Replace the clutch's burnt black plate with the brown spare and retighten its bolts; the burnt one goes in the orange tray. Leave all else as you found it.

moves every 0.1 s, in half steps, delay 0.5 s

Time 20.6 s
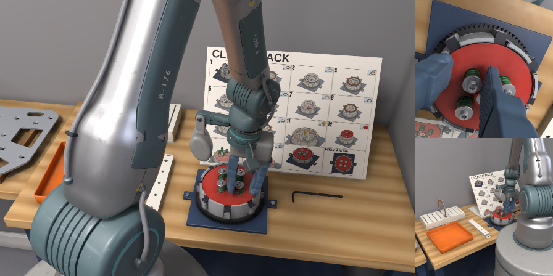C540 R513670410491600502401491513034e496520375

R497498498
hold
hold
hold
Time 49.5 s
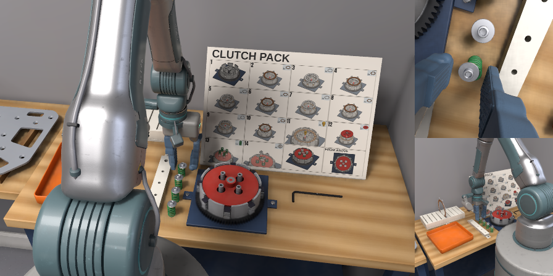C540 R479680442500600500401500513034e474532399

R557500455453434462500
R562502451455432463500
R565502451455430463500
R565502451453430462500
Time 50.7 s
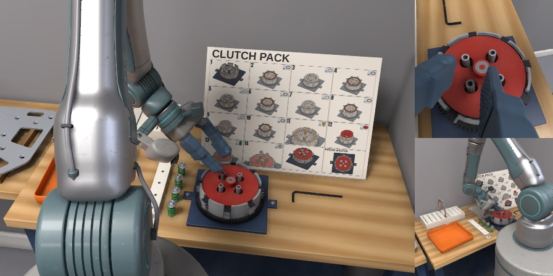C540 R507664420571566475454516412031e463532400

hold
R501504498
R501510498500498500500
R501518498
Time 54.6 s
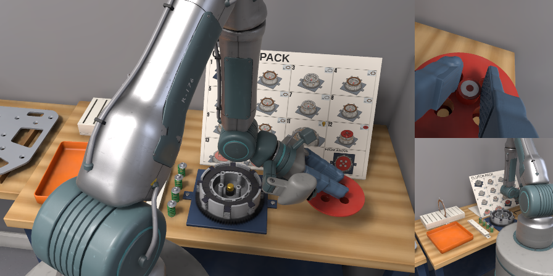C540 R572664403588547488487500401024e505539396

R498502499
R498500499
hold
hold
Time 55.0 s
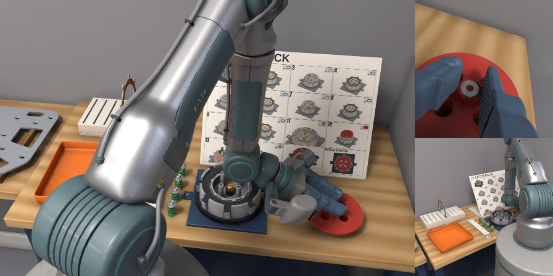C540 R574677403588547489487500401024e512552403

hold
hold
hold
hold
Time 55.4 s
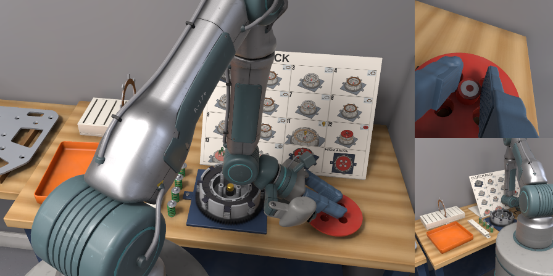C540 R573678403588547488487500401024e512553404

hold
hold
R496496500
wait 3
R499494495
R499488495
R499472495
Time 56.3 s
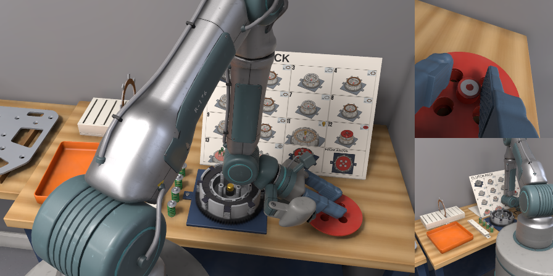C540 R573678403588547489487500401034e512554404

R498454496502500501488
R486436496505506503500
R471432494511518509500
R441456490524538519500
R411490486535556531500
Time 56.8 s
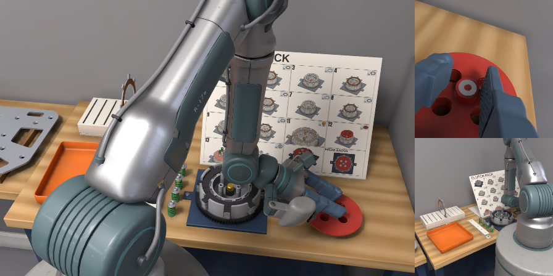C540 R573677402588547489487500401034e512553403

R393510487542566535500
R389514491544568536500
R389514491543568538500
R389512491544568539500
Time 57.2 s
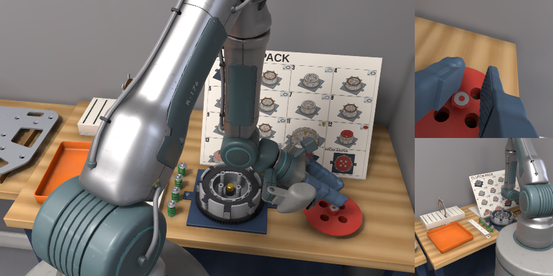C540 R570666401585550486482503402022e506540396

R389512491544568539500
R388510493544568539500
R391510495543566538500
R397508496541562537500
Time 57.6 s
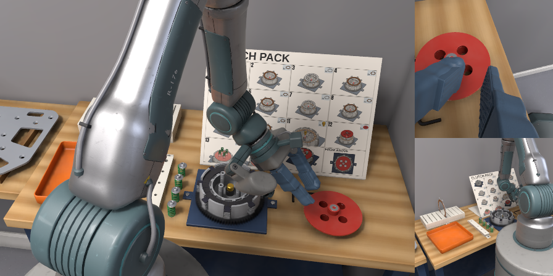C540 R550666399562573471440520422022e495529389

R412506498536554533500
R430504500528544527500
R459502498518528516500
R482500499509512508500
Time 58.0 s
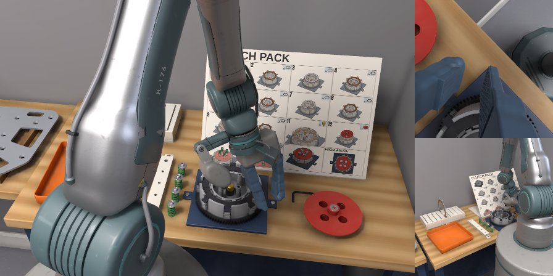C540 R527668398527594477407518467022e491521379

hold
hold
R500512500
R500526500
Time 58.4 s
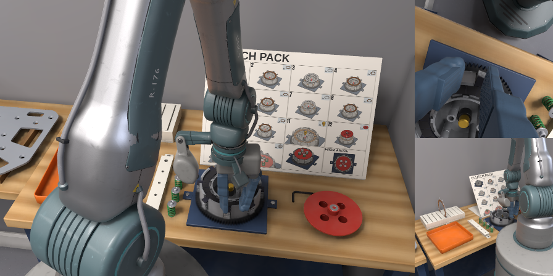C540 R509670397500600497400500508022e490517371

R500536500
R501536498
R502524497
R505510496
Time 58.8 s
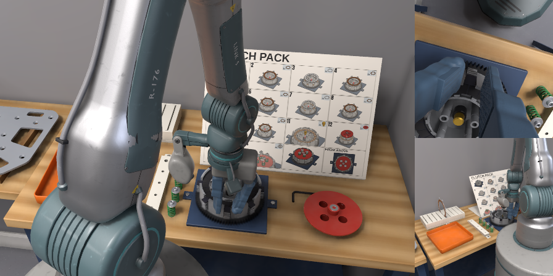C540 R506670398497600501401497513022e491517370

R504502498
hold
hold
R498498499498500499478
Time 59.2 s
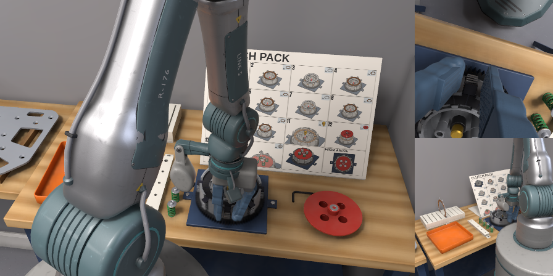C540 R507677398496600501401496513022e495521376

hold
R498498499500500500500
hold
hold
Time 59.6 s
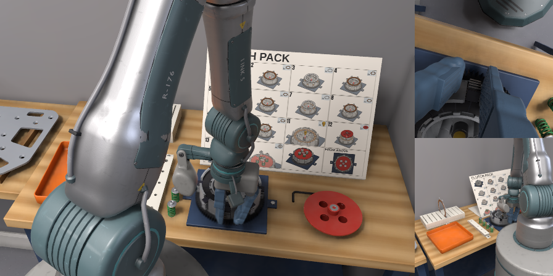C540 R508679398496600501401496513022e497522378

hold
R498498499
R498492499496500500500
R498488499492500502500
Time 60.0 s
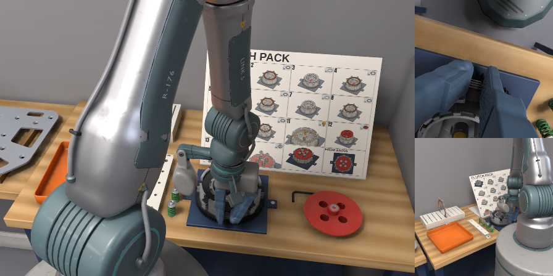C540 R508679398497600500401497513013e497522378

R498490499493500500500
R500494500
hold
hold
R497478501487500502500
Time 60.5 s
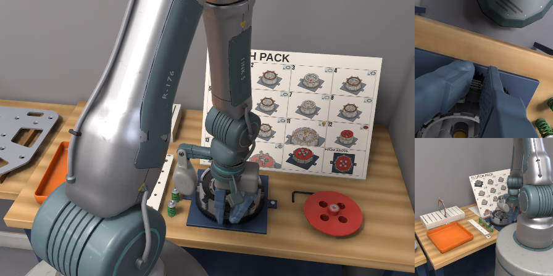C540 R508678398496600499401496513012e496522378

R499458502472500504500
R500440507459500506500
R501432510450500505500
R503424518445500506500
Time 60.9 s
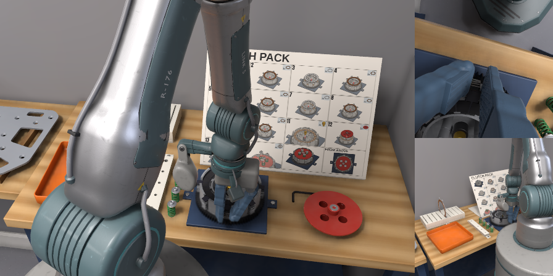C540 R508677397496600496401496513012e496522378

R503418525445500506500
R502406527452500506500
R496400526460500504500
R469416524470500503500
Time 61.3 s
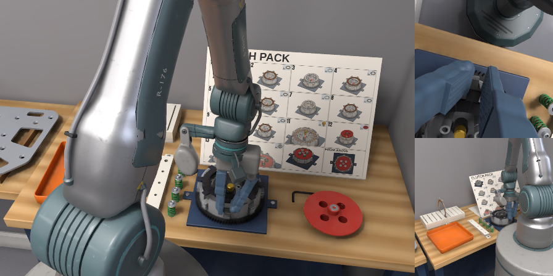C540 R508670398493597479401496514012e492521378

R439444524479500504500
R414474525489500503500
R404494524
R399504520499500502500
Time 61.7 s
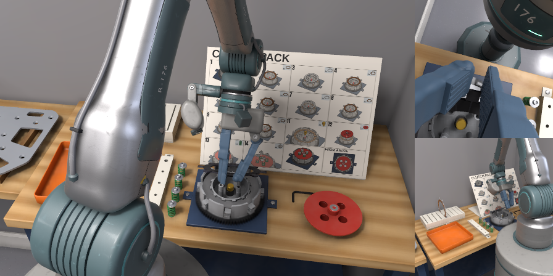C540 R509653403489582444401497515012e491525386

R399504520
R398504522
R398504522
R399504520
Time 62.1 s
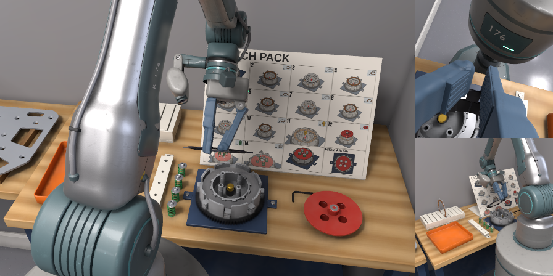C540 R498641409488572432401498515012e485526389

R399504520
R398504522
R399504520
R400504522
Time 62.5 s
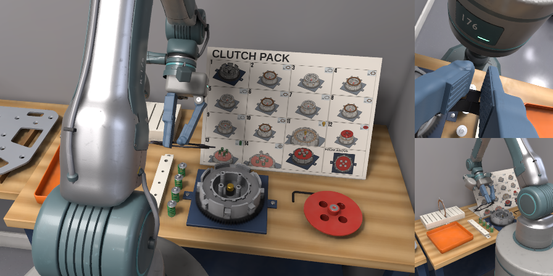C540 R477642414489572431401499515012e475527393

R400504522
R400504522
R401504520
R412504517
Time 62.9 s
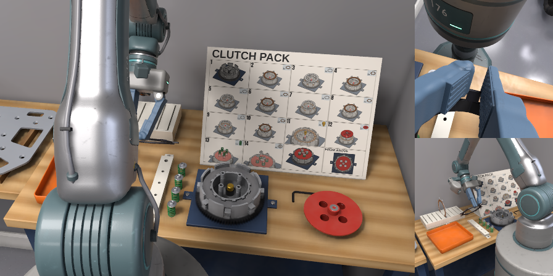C540 R456643419489572431401499515012e464529396

R431502514
R463500508
R488498500
hold
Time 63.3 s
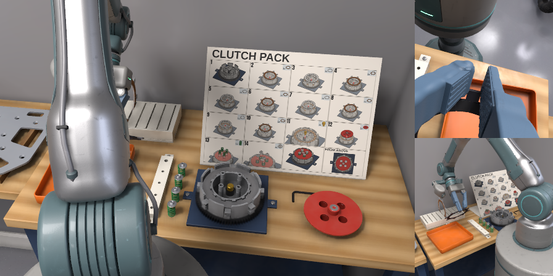C540 R435644424489572431401499515012e454533400

hold
hold
hold
hold
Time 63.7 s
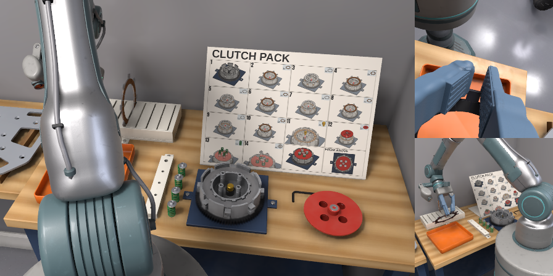C540 R420645428488572431401498515012e447537402

R502498497
hold
hold
hold
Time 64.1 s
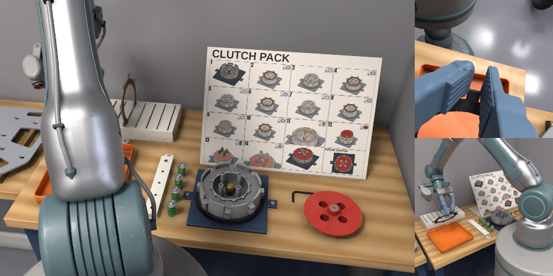C540 R420645427487572432401497515012e447537402

R501516491505500499500
R501536487510500499500
R500552484513500498500
R499562483518500497500
R498582476533500496500
R497600470547500496500
R498598473555500494500
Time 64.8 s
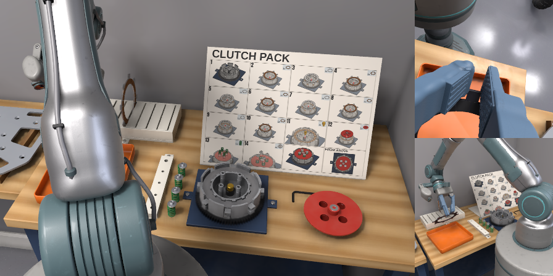C540 R420646427488573432401498515012e447537402

R501586482555502494500
R502568489550502495500
R500556496543500495500
R501538498531500495500
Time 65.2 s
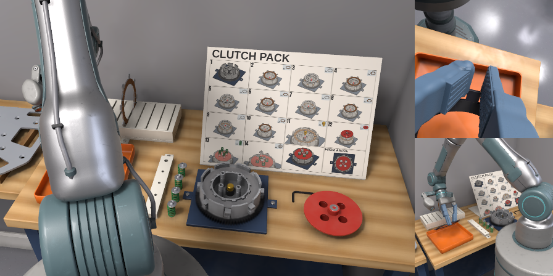C540 R420661424489581443401497515012e445536401

R501522498518500497512
R501508498
R501500498503500499500
hold
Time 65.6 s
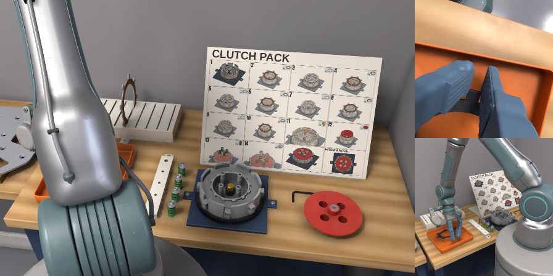C540 R420680419493597476401496514012e440533395

hold
hold
R498496499
R497488498
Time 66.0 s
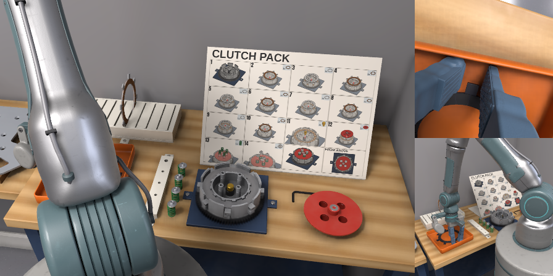C540 R420686420495599491401497513024e436533395

R497458498
R499424497
R503402499
R507400504501502503518
R525412524507512516500
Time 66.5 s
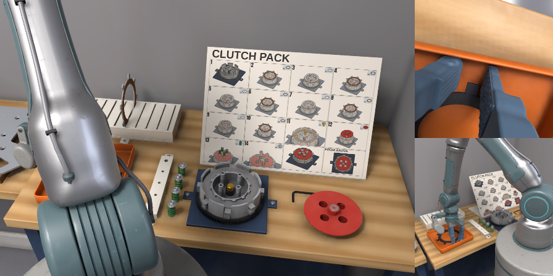C540 R419686420495600491401497514024e436533395

R545428546513524529500
R562446563518534539500
R570458573520538545500
R576464579522540548500
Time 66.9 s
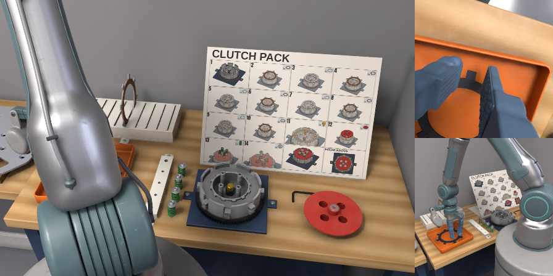C540 R419673420495600492401497513024e440525385

R580464581524542549500
R582460585527544549500
R583458587527544549500
R584458589527544549500
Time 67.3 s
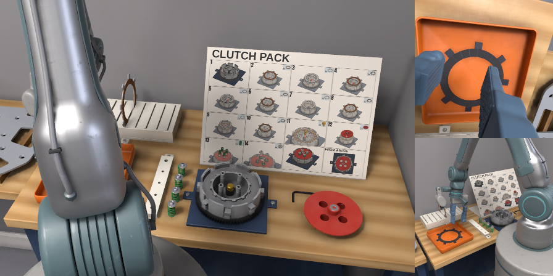C540 R427657428476597502407477527042e455516375

R586458590527544552500
R571464592526544551500
R550472596525542548500
R510492595521534539500
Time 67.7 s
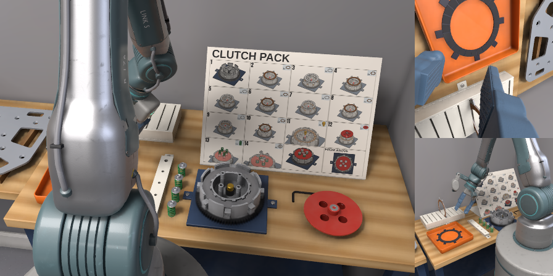C540 R444650446448581529433441545042e471517378

R473510591514524527500
R446520582509514517500
R437524574505510510500
R442522561
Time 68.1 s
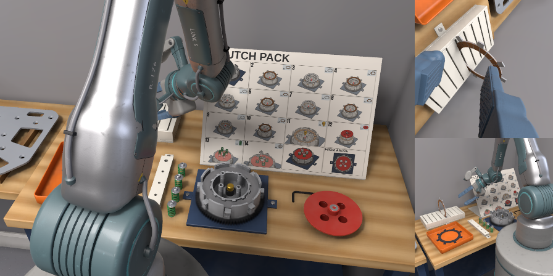C540 R462642465438551559475415547042e486524386

R451518550
R468510530
R482504510
hold
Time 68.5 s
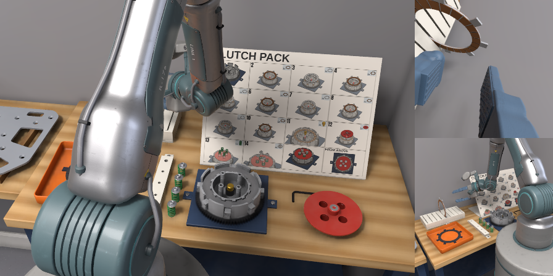C540 R460643485442531575502408539042e487535400

hold
hold
hold
hold
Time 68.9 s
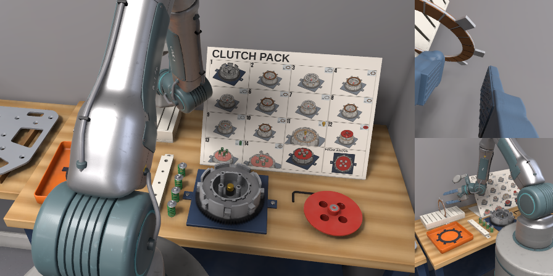C540 R451647496443529577505408538042e481542408

R498496496
hold
hold
hold
R487504513501500503500
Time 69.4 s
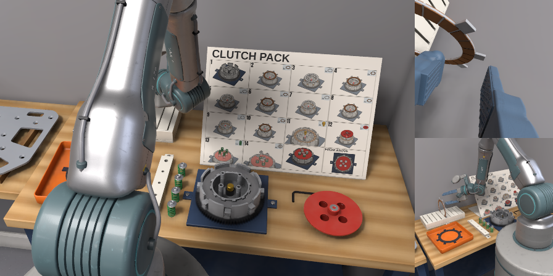C540 R451647496443529577505408538042e480542408

R473510528501498503500
R469512532
R477508526
R487504513
R493504503
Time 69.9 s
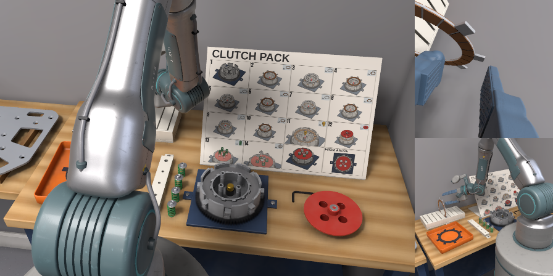C540 R450647496443529577505408538042e480542408

hold
hold
hold
R502498497500500500460
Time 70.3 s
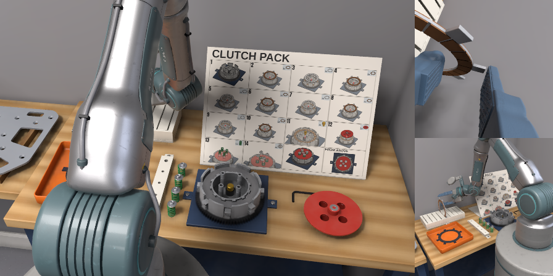C540 R445650503442528576505408538042e477546412

R502498497500500500460
R502498497500500500460
R501496498500500500472
R501496498
hold
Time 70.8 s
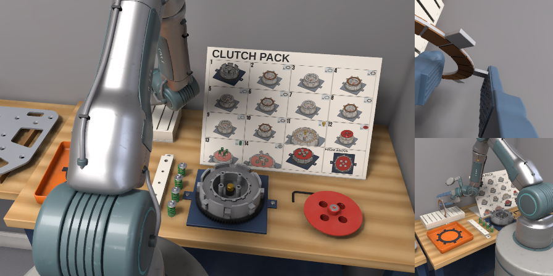C540 R444651503442528576505408538042e476547413

hold
hold
hold
hold
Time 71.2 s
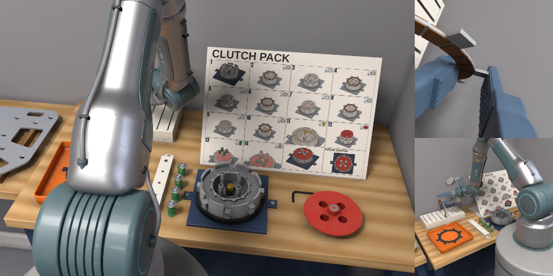C540 R444651503442528576505408538027e476547413

R502496497
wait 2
R502482497
R502464497
R502440497
R500426488501498498500
R489436456513486489500
R478458421527472479500
R472482396534464474500
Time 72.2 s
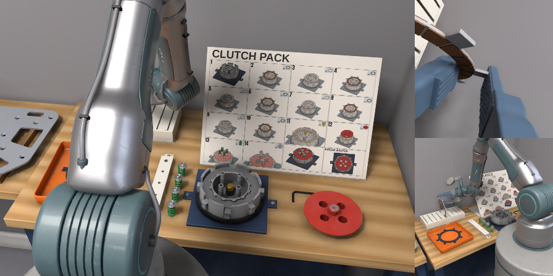C540 R444650503442528576506408538027e476546412

R470494388536458471500
R468500383538456469500
R469500381538456469500
R480506378539454467500
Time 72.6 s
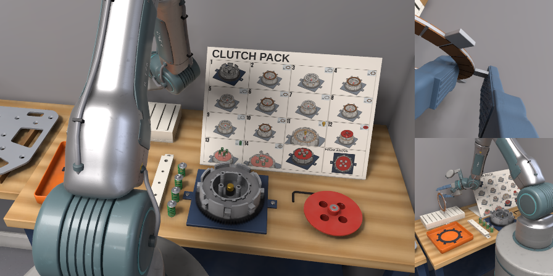C540 R443637500440528575501406535027e476537404

R496512379540454466500
R521518384540454466500
R540524391539454467500
R559530403535456470500
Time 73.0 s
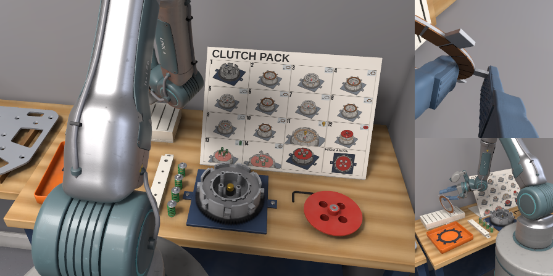C540 R437635478427524564474404507027e478532399

R570534411534460471500
R577536416532462470500
R579536417532462470500
R579536417533462469500
